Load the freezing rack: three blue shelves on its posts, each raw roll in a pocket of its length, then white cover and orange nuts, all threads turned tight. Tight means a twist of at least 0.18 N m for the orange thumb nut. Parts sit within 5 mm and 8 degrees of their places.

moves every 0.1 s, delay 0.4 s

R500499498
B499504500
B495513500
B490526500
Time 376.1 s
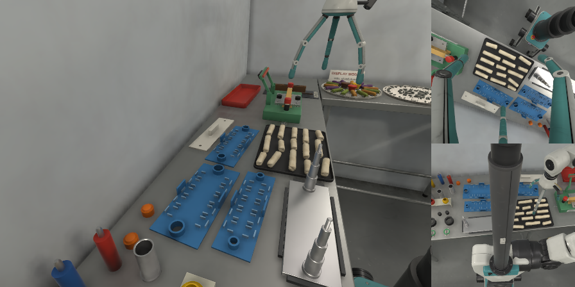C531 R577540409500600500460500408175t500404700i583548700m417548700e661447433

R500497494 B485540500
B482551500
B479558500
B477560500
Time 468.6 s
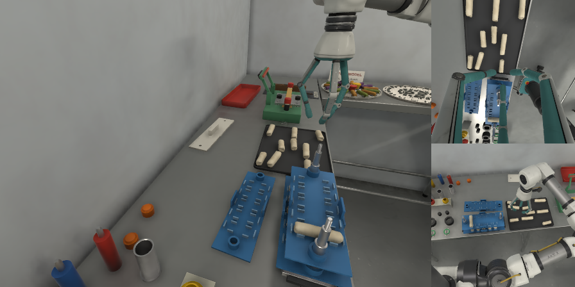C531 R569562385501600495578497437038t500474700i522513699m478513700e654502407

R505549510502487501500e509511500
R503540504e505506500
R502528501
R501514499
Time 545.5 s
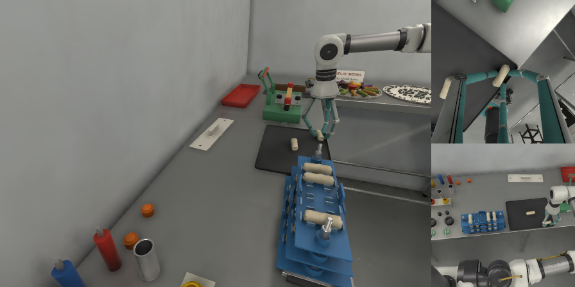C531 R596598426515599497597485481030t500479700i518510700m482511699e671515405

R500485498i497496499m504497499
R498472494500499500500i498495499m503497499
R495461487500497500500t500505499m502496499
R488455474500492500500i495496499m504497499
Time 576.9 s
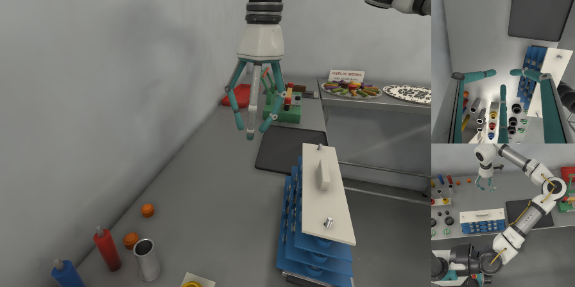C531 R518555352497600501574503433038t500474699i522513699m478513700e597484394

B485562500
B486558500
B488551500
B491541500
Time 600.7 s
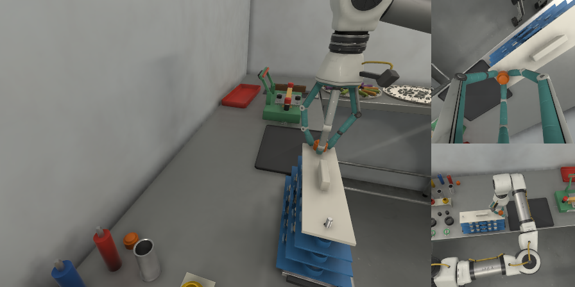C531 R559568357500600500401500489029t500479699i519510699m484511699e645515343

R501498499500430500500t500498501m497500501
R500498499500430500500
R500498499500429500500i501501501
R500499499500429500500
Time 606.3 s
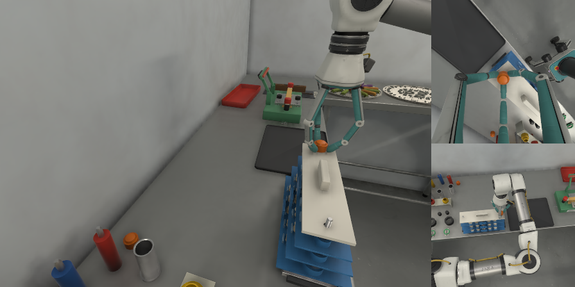C531 R560568357500600500486500401024t500482698i516509699m485510699e645516343

R500497499500568500500t500515495i479489491m518488492
R500497498501552500500t500505499i493496498m506496498
R500497498501532500500t500499500i501500500m500501500
R501497498500510500500t500499500i501501500m499501500
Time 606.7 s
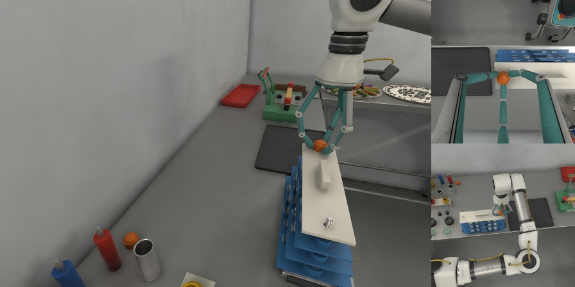C531 R560568357500600500418500442024t500482698i516509699m485509699e645516343

R501497498500493500500t500499500i501501500m498501500
R501497499500470500500t500499500i501501500
R500498499500450500500t500497500i503502500m497501500
R500498499500437500500
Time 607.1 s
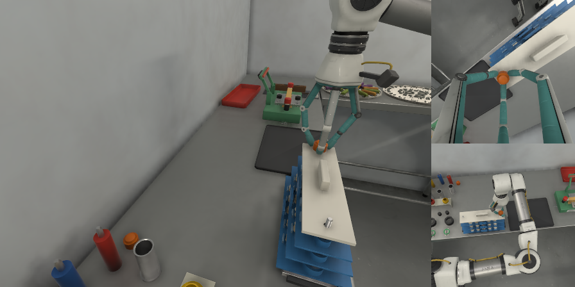C531 R560568357500600500400500495027t500480699i518509699m484511699e645516343

R500499498500431500500t500498500m497501500
R501499498500430500500t500498500i501501500m497501500
R501499498500430500500i501501500
R500498499500430500500
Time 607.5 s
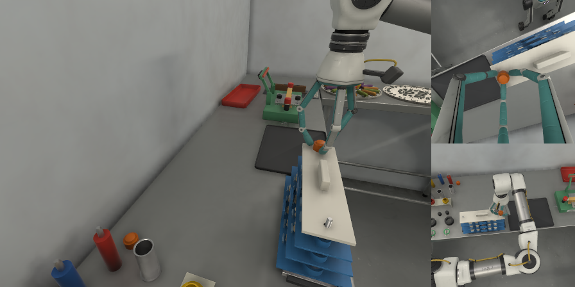C531 R560567357500600500408500460033t500477699i520511700m481512699e645516343

R500498499500430500500
R500498499500429500500
R500499498500429500500
R500499498500429500500
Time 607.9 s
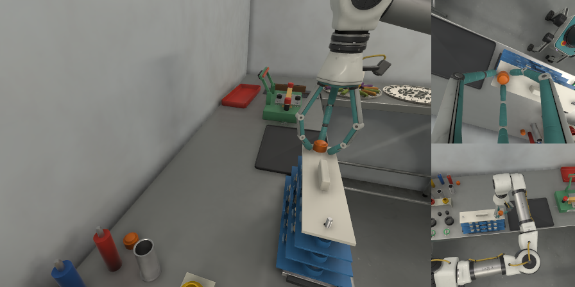C531 R560567357500600500464500407038t500475699i522513700m478513699e645516343

R500499498501430500500
R501498498501430500500
R501498499500430500500
R501498499500429500500
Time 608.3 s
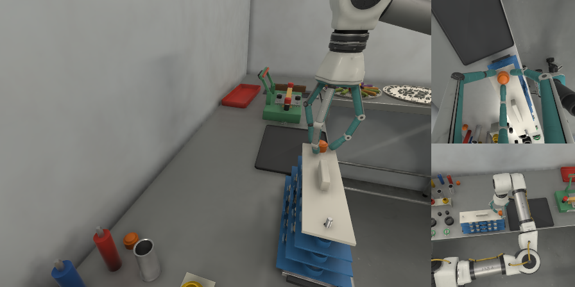C531 R560567357500600500544500410039t500475699i522513700m478513699e645516343

R500498499500429500500
R500498498500430500500
R500498498500430500500
R500499498500430500500
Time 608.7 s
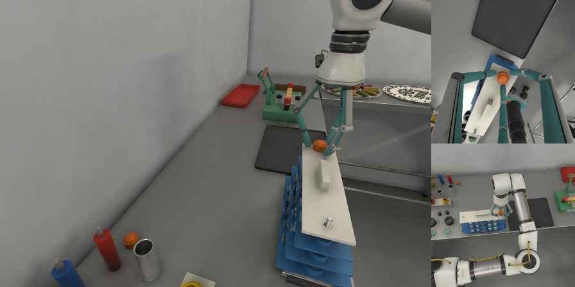C531 R560567357500600500595500469039t500475699i522513700m478513699e645516343

R500499499500429500500
R501499499500429500500
R501498498500430500500
R500498498500430500500
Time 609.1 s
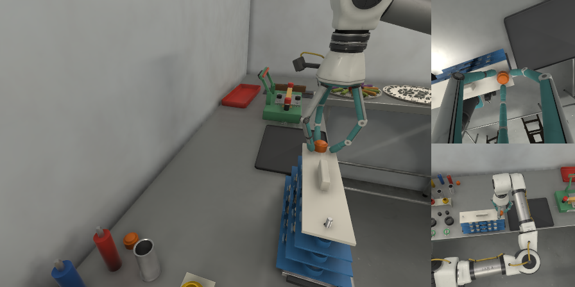C531 R560567357500600500588500548039t500475699i522513700m478513699e645516343

R500498498500430500500
R500498499500429500500
R500499499500429500500t500502500i497499500m502499500
R500499499500430500500t500504500i495498500m504498500
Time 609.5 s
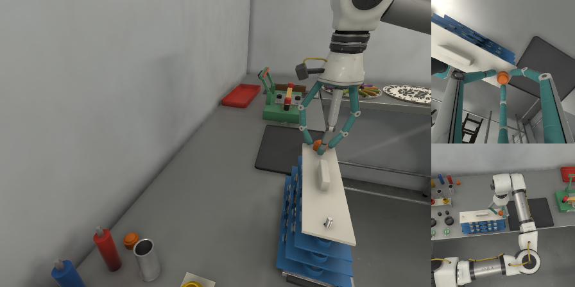C531 R560567357500600500526500597039t500475699i522513700m478513699e645516343

R501499498500434499500i496497500
R501498498500452499500t500504500i496497500m504498500
Rt500504500m503498500
R500498499t500503499i493496498m505497499
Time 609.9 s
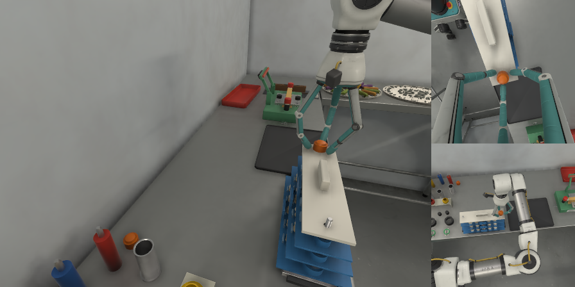C531 R560567357500600500448500585036t500476699i521512700m479513699e645516343

Rt500509497i486491494m513492495
Rt500514495i481487492m519490493
Rm518491493
R500498498500511501500m517492494
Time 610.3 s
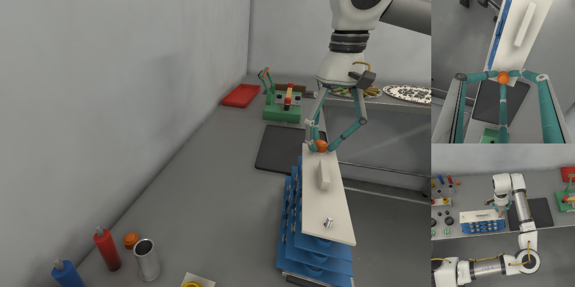C531 R560567357501600500412501548028t500480699i517511700m482510699e645517343

R500498498501532501500
R500498499501551500500
R500498499500562500500t500512496i481490493m516490494
R500498498500566500500
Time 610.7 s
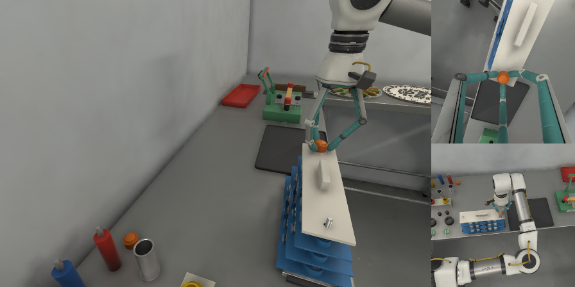C531 R560567357501600500412501548025t500481698i516510699m484509699e645517343

R500498498500567501500
R500498498500567500500
R500498498500567500500
R500498499500567500500
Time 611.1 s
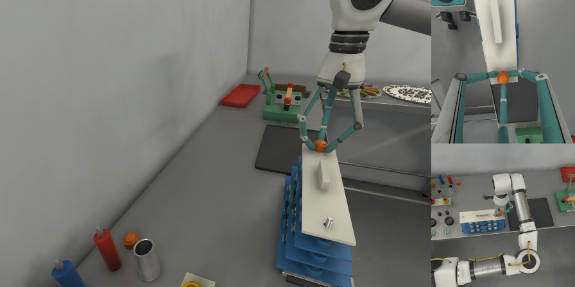C531 R560567357500600500459500591024t500481698i517508699m485510699e645517343

R500498499501568500500
R500498499501568500500
R500498499500568500500i481491493m515489494
R500498499500567501500t500515495i478490491m518488492
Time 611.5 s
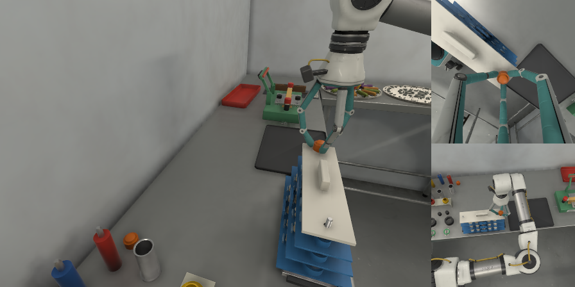C531 R560568357500600500525500597024t500481698i516509699m485510699e645517343

R500498499500567501500t500517494i476488490m521486491
R500497499501567500500t500514495i479489491m518488492
R500497499500567500500t500516495i476487491m521486491
R500497499500567500500t500512496i482490493m516490493
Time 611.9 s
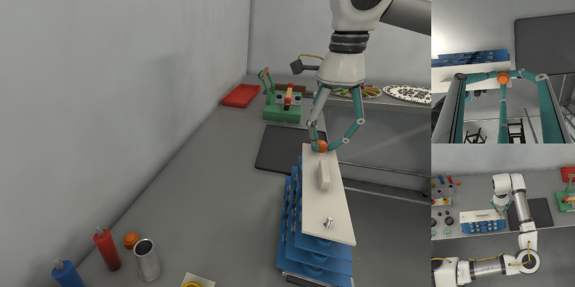C531 R560568357500600500586500551024t500481698i516509699m484509699e645517343

R500497499500568500500i481490493m517489493
R500497499500568500500t500515495i478488491m520487491
R500498499500568500500t500517495i475486490m523485490
R500497499501561500500t500518494i473485488m524484489
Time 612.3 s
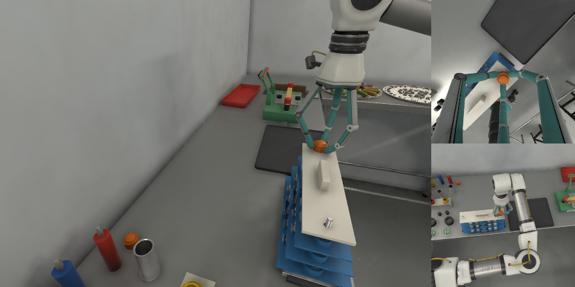C531 R560568357500600500597500477024t500482698i516509699m484509699e645517343

R501497498501551500500
R500497498500541500500
R501497499500535500500
R501497499500533500500
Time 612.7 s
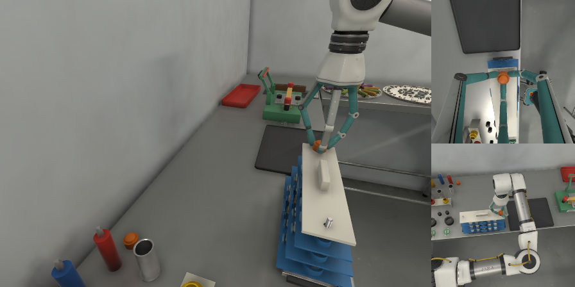C531 R560568357500600500553500415024t500482698i516509699m484510699e645517343

R501497499500533500500i472487488m522483489
R501497499500533500500
R501497499500533500500i470489488m521481489
R501497498501530500500
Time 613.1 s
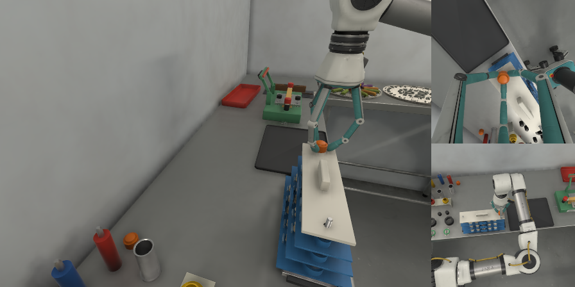C531 R560568357500600500508500400023t500482698i517508699m486510698e645517343

R501497498501523500500i469492488m519479490
R501497498501517500500
R501497498500513500500i468494488m517477490
R501497498500512500500
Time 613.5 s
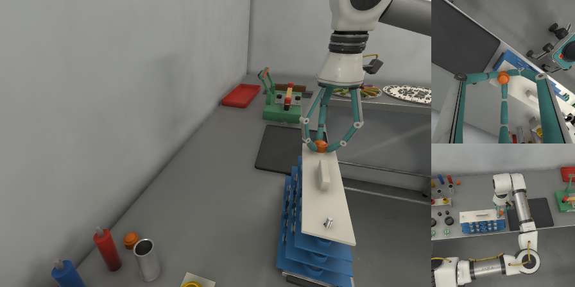C531 R560568357500600500466500406023t500482698i518506699m487512698e645517343

R500497498500511500500i467495488m517475489
R500497498500511500500
R500497498500512500500i467497488m516474489
R501498498500497500500
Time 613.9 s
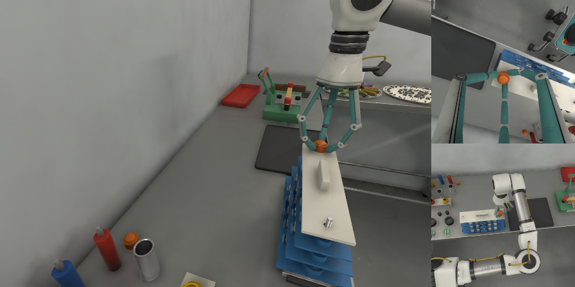C531 R560568357500600500452500412023t500482698i518506699m487512698e645517343

Rt501518494i466498488m515473489
hold
Rt501517494i467498488m516472489
R500498499
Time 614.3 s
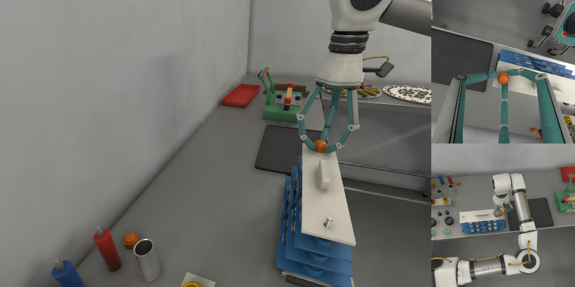C531 R560568357500600500443500418023t500482698i517506699m487512698e645517343

Rt500509497i484497495m510488495
Rt500501500i500499500m500501500
Rt500499500i501501500m499500500
Rt500498500m498500500
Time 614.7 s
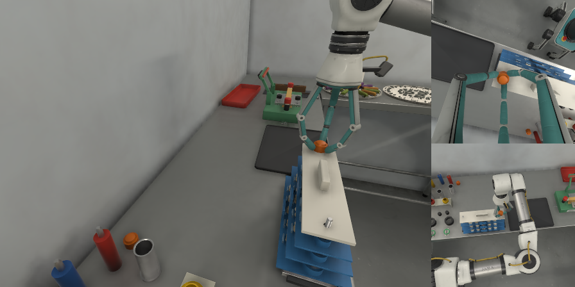C531 R560568357501600500449500414023t500482698i516507699m486511698e645517343

Rt500498500i500502500m498500500
Rt500498500i501502500m498500500
Rt500498500i502502500m498501500
Rt500499500m498501500
Rt500498501i503503500m497500501
Rt500498501i502503500m497499501
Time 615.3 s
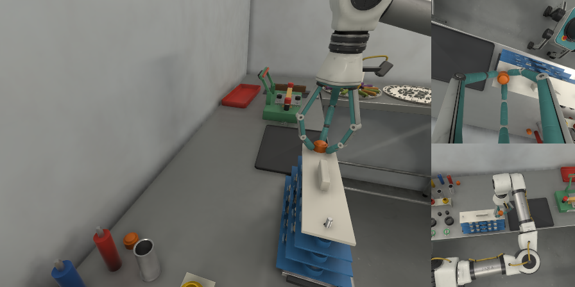C531 R560568357500600500448500415030t500479698i519509699m483513698e645517343

R500496498t500497501m497499501
R500490498
R498483498
R494478496
R484479493500499500500m499500500
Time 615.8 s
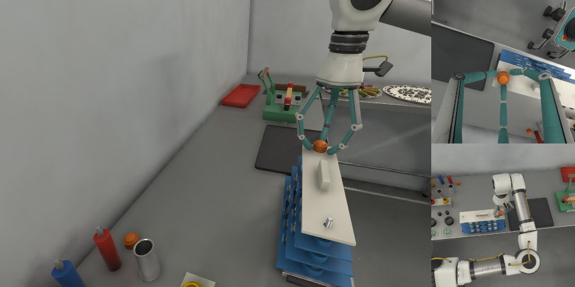C531 R560568357500600500448500415037t500476699i522512699m479513699e645517343

R471483489500498500500e462518509
R458489485500496500500e455513509
R448493482501493500500e447502509
R441496479501490500500e444500507
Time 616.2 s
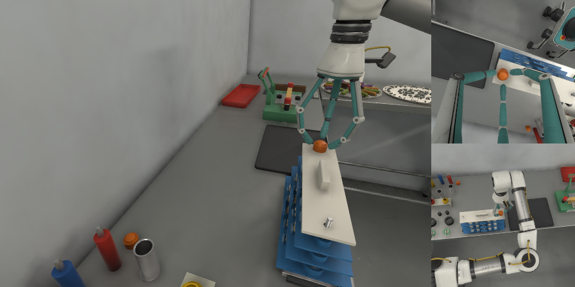C531 R559563356500600500448500415038t500475699i523512699m478513700e642519344

R437498478501487501500e441501504
R435499478501487501500e441497501
R436500478501487501500e446489499
R436501477501487501500e449482497
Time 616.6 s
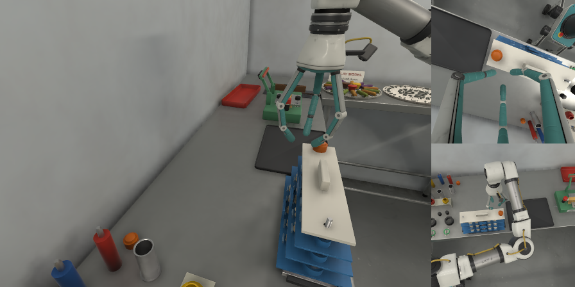C531 R545559351500600500453500412039t500474699i523512699m478513700e628524347

R436502478501487501500e449477494
R436502478501487502500e449477491
R437502478501487502500e448483488
R437503478501487502500e447490485
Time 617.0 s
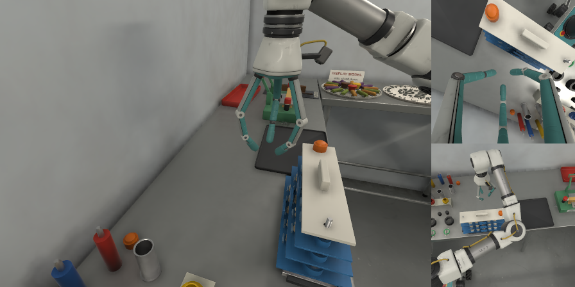C531 R523560344500600501466501406039t500474699i523512699m478513700e607523347

R436503478500487501500
R436504478500487501500
R436503478501487501500
R437505478501487502500
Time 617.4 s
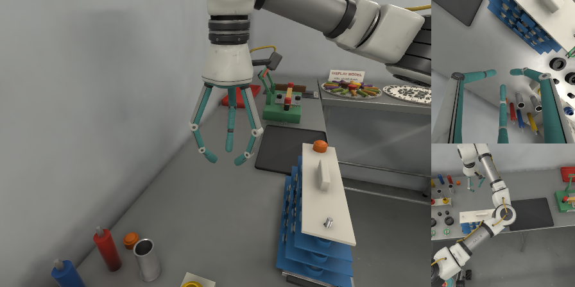C531 R502561337499600501481501402039t500474699i523512699m478513700e589515344

R437505478501488502500
R438506478501489502500
R444507480501492501500
R454508483501495501500
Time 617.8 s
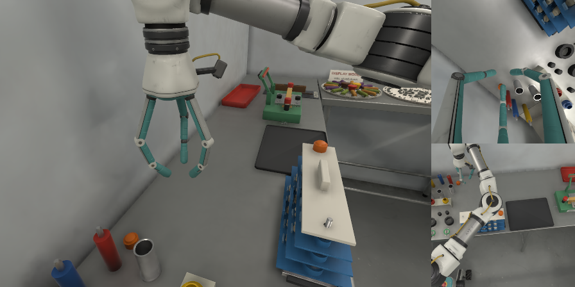C531 R480563329499600501496501400039t500474699i523512699m478513700e570513336

R470510489
R484510493501499501500
hold
hold
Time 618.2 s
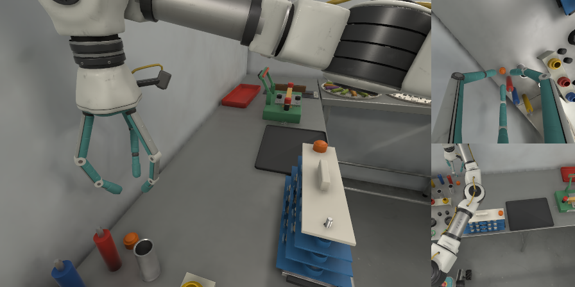C531 R460565322498600501508501400039t500474699i523512699m478513700e551511323

hold
hold
hold
hold
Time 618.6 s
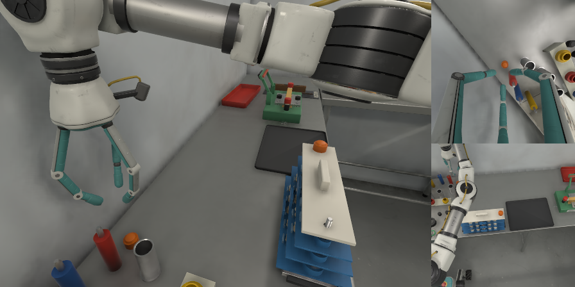C531 R454568320498600501510502400039t500474699i523512699m478513700e544511316

hold
R502499499
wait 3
R501498496500499500500
R502499494
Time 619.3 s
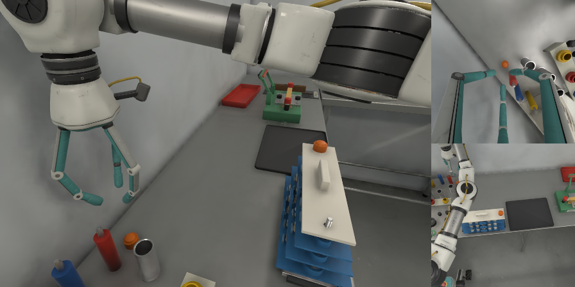C531 R454568320497600502510502400039t500474699i523512699m478513700e544511316

R502503494
R502510496
R501523498
R501536499
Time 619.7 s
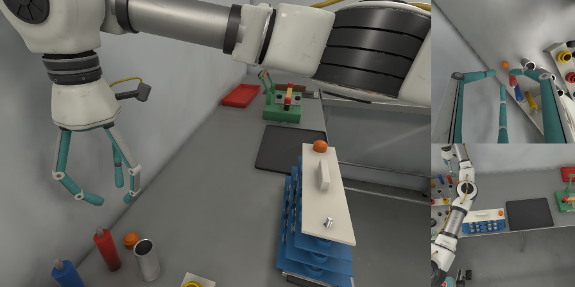C531 R454569320497600501510502401039t500474699i523512699m478513700e545511316

R501549499
R501556499
R501556499
R501549499
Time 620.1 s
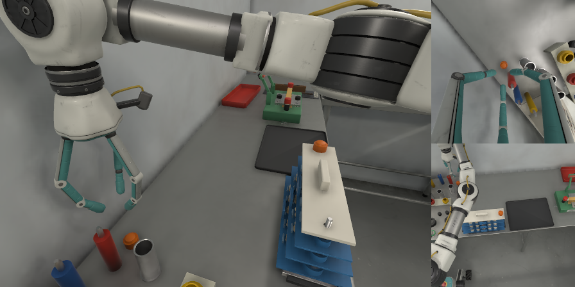C531 R454573319497600501510502401039t500474699i523512699m478513700e545513317

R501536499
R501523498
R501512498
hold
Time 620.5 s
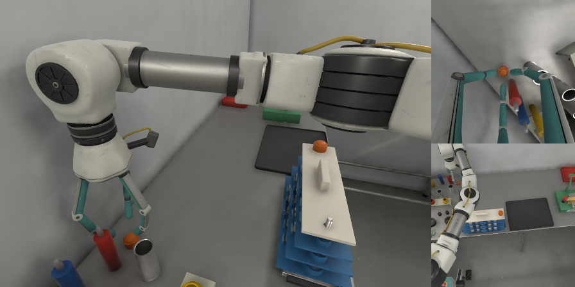C531 R454592319498600501510502401039t500474699i523512699m478513700e546522318

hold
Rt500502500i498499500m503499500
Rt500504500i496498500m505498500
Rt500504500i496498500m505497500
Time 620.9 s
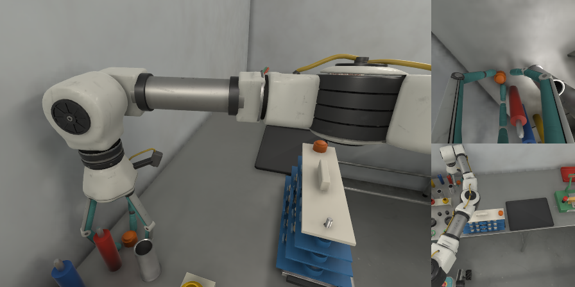C531 R454600319497600501510502401039t500474699i523512699m478513700e546527317

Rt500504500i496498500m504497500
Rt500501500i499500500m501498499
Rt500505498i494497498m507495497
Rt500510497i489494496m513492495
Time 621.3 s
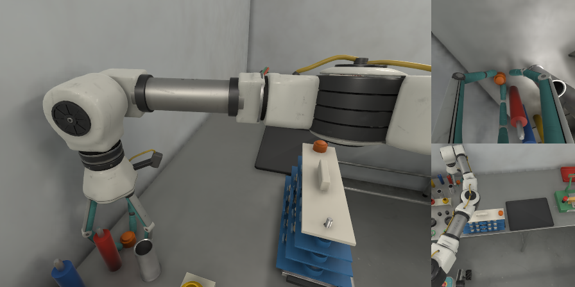C531 R454600319497600501510502401033t500476699i520511699m481512700e546527317

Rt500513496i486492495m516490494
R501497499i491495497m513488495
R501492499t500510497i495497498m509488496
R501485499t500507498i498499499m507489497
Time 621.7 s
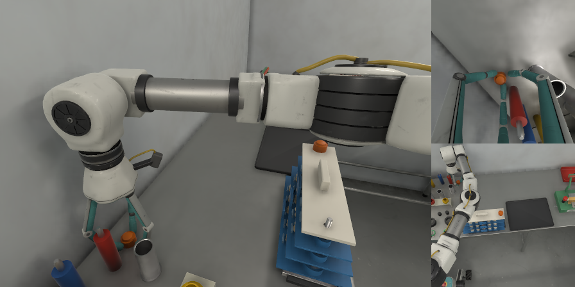C531 R454600319497600501510502401027t500478699i515508698m483512699e546527317

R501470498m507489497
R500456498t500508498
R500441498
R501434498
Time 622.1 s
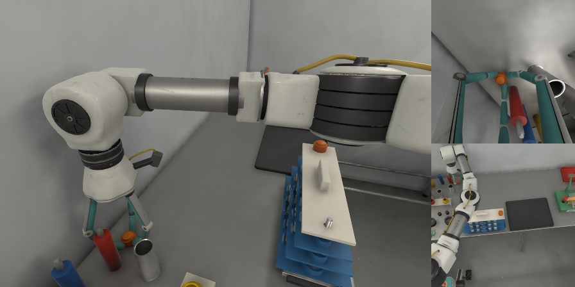C531 R454599319497600501510502401024t500478699i511507697m484512699e546526318

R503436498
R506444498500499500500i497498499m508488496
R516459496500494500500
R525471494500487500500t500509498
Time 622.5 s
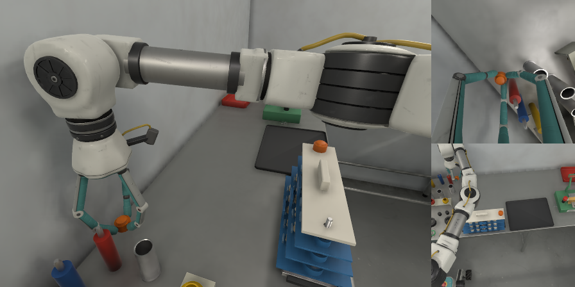C531 R454582319497600501510502401024t500478699i512507697m484511699e546518318

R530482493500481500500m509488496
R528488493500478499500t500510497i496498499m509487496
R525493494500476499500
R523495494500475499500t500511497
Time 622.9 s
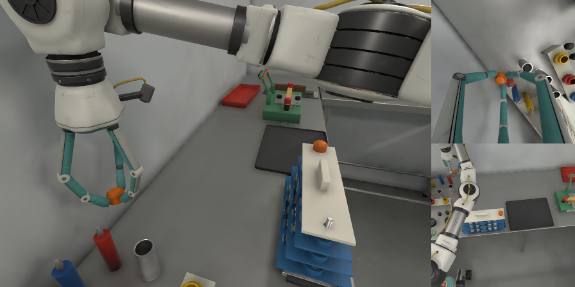C531 R457568319497600501514502401024t500478699i511507697m483511699e547512318

R522496494500475500500i497497499m510487495
R522496494500475500500
R521497494499476500500
R521497494499475499500
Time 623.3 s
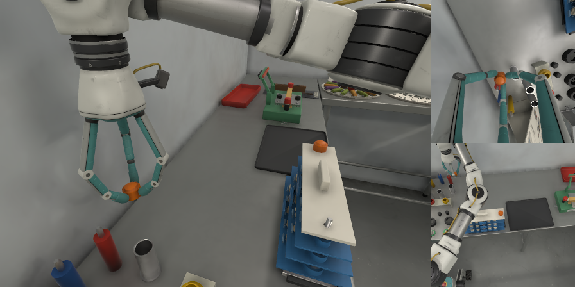C531 R466564317497600501538502408024t500478699i510507697m483510699e554512325

R521497495499476499500
R522497495500475499500
R522497494500476500500
R522497494500475500500
